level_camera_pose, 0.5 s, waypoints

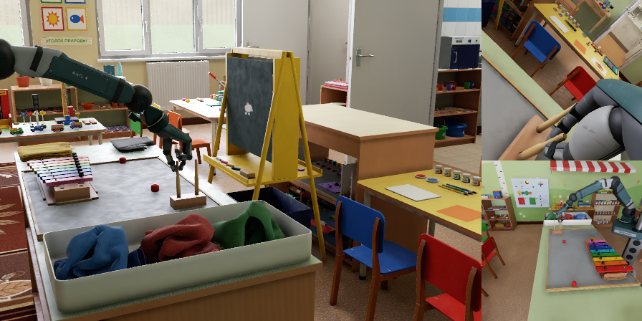R -184 398 1487, 0 100 0, 89 0 46, 0, tips 15 36 124, 16 55 125, 7 43 71. Base. Camera 534, 0 25 97, 100 0 0
R454600622500600500589500546000t500500500i500500500m500500500 B500500500

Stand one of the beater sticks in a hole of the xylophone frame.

R454593622500600500588500547000t500506499i501495498m500501496
